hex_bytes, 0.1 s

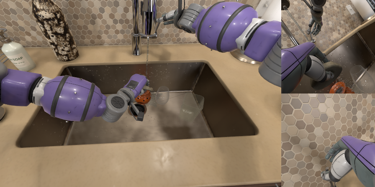R 100 197 659, -71 37 61, 65 0 76, 34, tips 14 22 124, 21 72 125, 4 72 125, -12 72 122. L 19 399 396, 27 78 56, -34 62 -70, 6, tips 15 -36 125, 22 -58 126, 4 -57 126, -13 -51 122. Base. Head 0 48. Camera 613, 0 74 67, 100 0 0

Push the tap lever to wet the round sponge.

800800800800800800CB1800800800800800800800800800800800800800800800800800800FFF800800800800800800800800800800800800800800800800800
